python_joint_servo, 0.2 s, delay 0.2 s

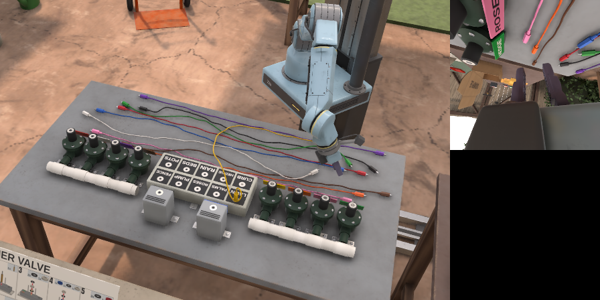R joints -55 47 -2 81 23 59 33, 357 559 122, -29 38 -88, -37 -89 -26, 27. Torso joints 522. Base. Camera 1264 1303 1268, -39 -60 -69, -85 52 3
arm.servo_j([-0.959, 0.822, -0.030, 1.418, 0.402, 1.022, 0.569])
arm.gripper.move(0.027)
torso.move(0.522)
base.move(0.000, 0.000, 0.000)

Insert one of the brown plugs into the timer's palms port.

arm.servo_j([-0.966, 0.873, 0.060, 1.461, 0.625, 0.990, 0.675])
